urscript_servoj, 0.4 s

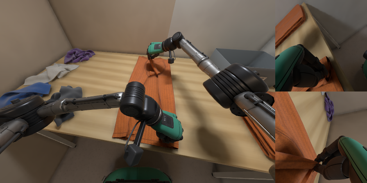R joints 91 11 -52 27 94 -53 -97, 805 -95 79, 59 6 -80, 9 99 14, 0, tips 17 41 125, 23 55 127, 4 45 124, -13 47 122, -28 49 109. L joints 75 26 -74 129 74 -69 -4, 282 -95 43, 0 -2 -100, 18 98 -2, 0, tips 11 -48 122, 21 -48 125, 2 -53 128, -13 -47 122, -27 -49 109. Torso joints 162. Base. Head 0 34. Camera 188 0 401, 67 0 -74, 0 -100 0
servoj([1.5848, 0.1842, -0.9110, 0.4730, 1.6465, -0.9244, -1.6914]) # right
rq_move(255) # right
set_thumb([0.017, 0.041, 0.125]) # right
set_index([0.023, 0.055, 0.127]) # right
set_middle([0.004, 0.045, 0.124]) # right
set_ring([-0.013, 0.047, 0.122]) # right
set_little([-0.028, 0.049, 0.109]) # right
servoj([1.3108, 0.4609, -1.2937, 2.2521, 1.2873, -1.2081, -0.0770]) # left
rq_move(255) # left
set_thumb([0.011, -0.048, 0.122]) # left
set_index([0.021, -0.048, 0.125]) # left
set_middle([0.002, -0.053, 0.128]) # left
set_ring([-0.013, -0.047, 0.122]) # left
set_little([-0.027, -0.049, 0.109]) # left
set_torso([0.162])
set_base([0.000, 0.000, 0.0000])
set_head([-0.0020, 0.6019])

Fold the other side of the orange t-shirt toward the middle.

servoj([1.6020, 0.0698, -0.8787, 0.2398, 1.7048, -0.9043, -1.8729]) # right
rq_move(254) # right
set_thumb([0.017, 0.063, 0.116]) # right
set_index([0.020, 0.038, 0.120]) # right
set_middle([0.005, 0.041, 0.122]) # right
servoj([1.2834, 0.4843, -1.3161, 2.2536, 1.2610, -1.1853, -0.0994]) # left
set_thumb([0.022, -0.084, 0.098]) # left
set_index([0.018, -0.027, 0.113]) # left
set_middle([0.006, -0.034, 0.117]) # left
set_torso([0.163])
set_base([0.000, 0.000, -0.0002])
